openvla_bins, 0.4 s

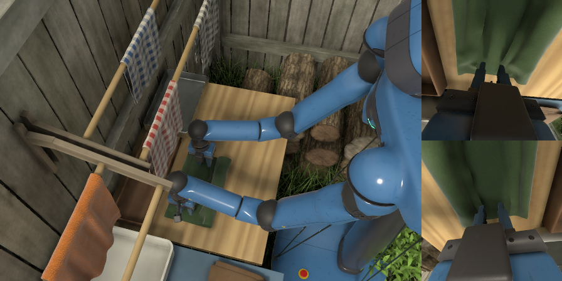R -24 84 1586, 9 54 84, -96 -19 23, 28. L -90 257 1482, 9 54 84, 96 18 -22, 29. Base. Camera 1423, -5 -53 -85

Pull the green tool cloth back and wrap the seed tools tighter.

108 120 128 132 118 134 85 109 122 127 131 118 134 86 128 128 128
